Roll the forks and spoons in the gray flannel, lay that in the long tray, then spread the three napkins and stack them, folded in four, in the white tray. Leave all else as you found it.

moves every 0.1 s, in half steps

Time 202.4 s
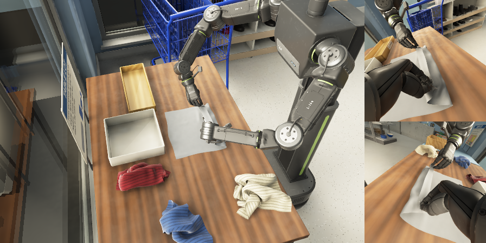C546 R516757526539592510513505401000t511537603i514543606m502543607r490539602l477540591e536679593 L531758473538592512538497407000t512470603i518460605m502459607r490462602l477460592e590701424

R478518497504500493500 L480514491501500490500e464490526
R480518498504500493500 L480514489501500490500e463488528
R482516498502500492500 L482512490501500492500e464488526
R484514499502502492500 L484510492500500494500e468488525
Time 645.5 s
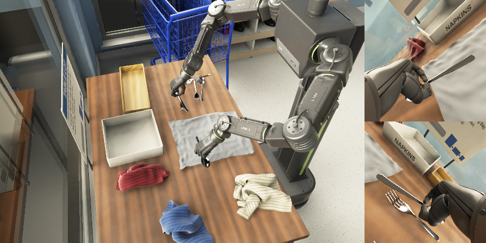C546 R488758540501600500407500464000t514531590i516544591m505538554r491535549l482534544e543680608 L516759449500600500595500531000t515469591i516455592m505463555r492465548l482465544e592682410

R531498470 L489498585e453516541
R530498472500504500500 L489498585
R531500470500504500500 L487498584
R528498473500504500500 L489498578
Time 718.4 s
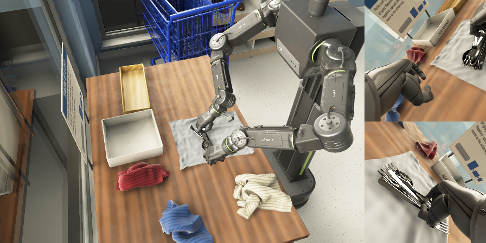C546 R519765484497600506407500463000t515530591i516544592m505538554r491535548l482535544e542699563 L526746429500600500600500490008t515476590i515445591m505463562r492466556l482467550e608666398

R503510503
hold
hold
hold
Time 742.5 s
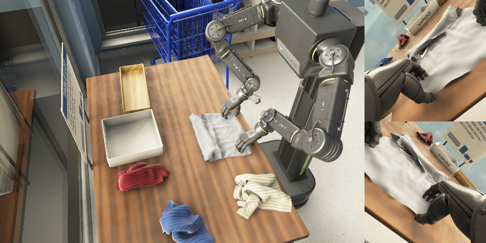C546 R554768513499600499405499470040t512513605i518566605m503566605r489566602l477568592e534678560 L565768465499600500598501520041t512488604i518434605m503434605r490434602l477432592e610691405

R494502500i500495500m500495500r500495500l500497500e501512517 L494500498i500505500m500505500r500505500l500504500
R490502499t500505500i500496500m500495500r500495500l500497500e499510521 L490502499t500496500i500505500m500504500r500505500l500504500
R488502498i500496500m500495500r500495500l500496500e501514521 L488502498t500496500i500505500m500504500r500505500l500504500
R488502498t500505500i500496500m500495500r500495500e501512521 L488502498i500505500m500504500r500504500l500504500
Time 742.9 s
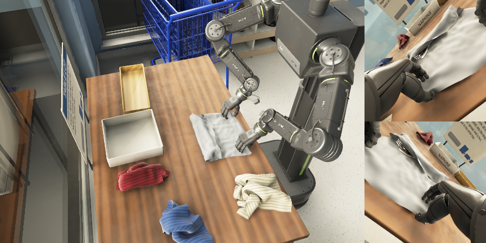C546 R553768512499600499405499470031t512515605i518559605m503559605r489559602l477563592e533679562 L564768464499600500598501520032t512485604i518441605m503440605r490441602l477437592e609690405

R488502498t500506500i500496500m500495500r500495500l500496500e501514521 L488502498t500495500i500505500m500504500r500504500l500504500
R488502498i500496500m500495500r500495500l500496500e502512520 L489502496i500505500m500504500r500504500l500504500
R488504498t501507499i500496500m500495500r500495500l500496500e502510513 L491502497t500494500i500505500m500504500r500504500l500505500
R491504501t501508499i500496500m500495500r500495500l500495500 L492502498i500505500m500504500r500504500l500505500
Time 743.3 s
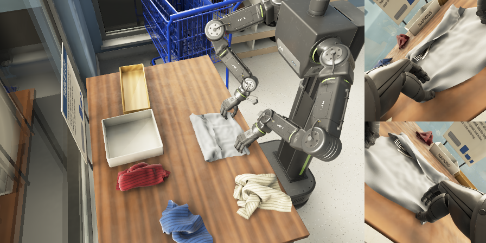C546 R551768512499600499405499470024t512517605i518554605m503553605r489553602l477559592e534681566 L562768464499600500598501520025t512484605i518448605m503445605r490445602l477442592e609690405

Ri500496500m500495500r500495500l500495500 L494502498t500493500i500505500m500504500r500504500l500506500
R497502501i500496500m500496500r500496500l500494500 Lt500492500i500504500m500504500r500504500l500506500
Rt500506500i500496500l500494500 Lt500492499m500504500r500504500l500505500
Rt500506500i500496500l500495500 Lt500491499m500504500r500504500
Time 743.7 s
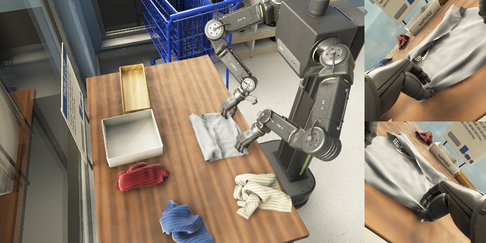C546 R550768512499600499405499470014t513522605i518550605m503547605r489548602l476552592e534681566 L561768464499600500598501520017t512481605i518452605m503450605r490450602l476449592e608690405

Rt500506500 Lt500491499
Rt500507500 Lm500502500
Rt500508499 Lt500493500
Rt500508498i500498499m500498499r500498500l500498500 Lt500493500
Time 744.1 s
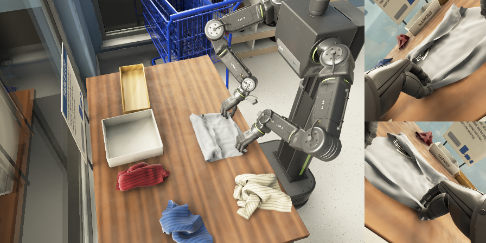C546 R550768512499600499405499470009t513526605i518547605m503547605r489547602l476549592e534681566 L561768464499600500598501520009t512475605i518453605m503453605r490453602l477451592e608690405

Rt502519493i500491497m501495498r500493500l500494500 Lt501493498i500503499m500501499r500502500l500503500
Rt503525489i499487495m501493497 Lt502481493i499510497m500505498r500507500l500507500
Rt502520491 Lt503474489i499514495m500508497l500507500
Rt502519492i499490496 Lt502480492i499511496m500506498
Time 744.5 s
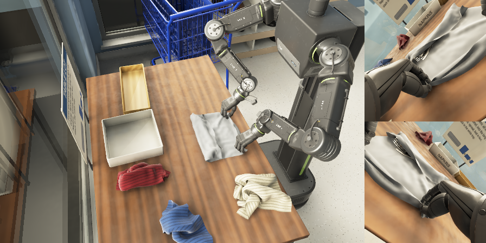C546 R550768512499600499405499470000t513532603i517544604m504545604r489541602l476543592e534681566 L561768464499600500598501520001t512469604i517456605m503455604r490458602l476456592e608690405

Rt502518492l501499500 Lt503481492
Rt502519492r500499500l501499500 Lr500501500l501501500
Rt501515494i499492497m500495499 L502500501t502486495i500509497m501505499r500502500l501501500
R500498500t501512496i499493498m500496499l500499500 L502498501t502490497i501507498m501504499
R500494500t501509497i500495498r500499500 L500494500t501493498i501505498m501503499l500501500
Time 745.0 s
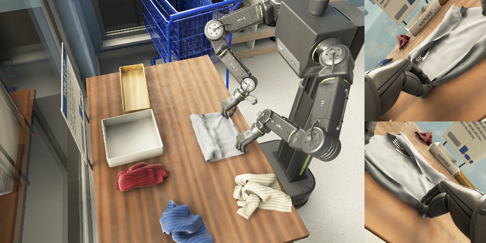C546 R550768512499600499405499470000t513532604i517544605m504544605r489540602l477542592e534681566 L561768464499600500598501520000t512468604i517456605m503455605r490461602l477459592e608690405

R497488501t501507498i500496499m500497499l500499500 L500490500t501494498i500504498l500501500
R497480501t500505499i500497499m500498500r500499500 L498484499t500495499i500503499m500502499
R497474501t500504499i500498499 L497478501t500497499
R496470501t500503500r500499500l500499500 L496474501i500502500
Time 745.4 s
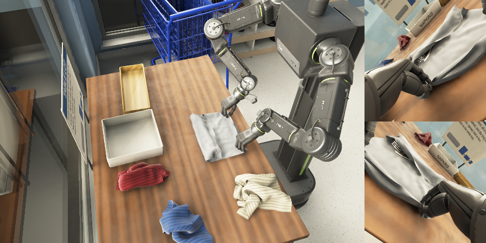C546 R550766511499600499405499470000t513532604i517544605m504544605r489539602l477541592e533679567 L560766463499600500598501520000t513469604i518456605m504456605r490461602l477460592e609689405

R492468499i500498500 L494470500t500498500m500501500
R490466499t500502499i500498500e492472504 L490468499t500498500
R486464498t500502499e491464503 L488466498
R484462497 L486464498
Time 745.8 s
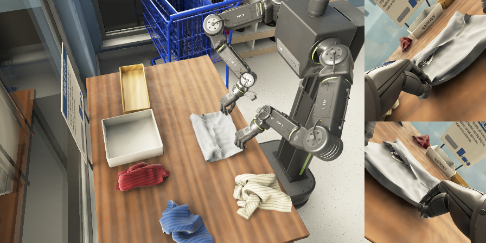C546 R548760511499600499405499470000t513531605i518544605m504544605r489539602l477540592e532675568 L559761463499600500598501520000t512469605i518456606m504456605r490462602l477460592e609687404

R482460496 L484464497
R482460496 L482464496m500502500
R478460497t500502500 L482466498
R476464496 L478466495
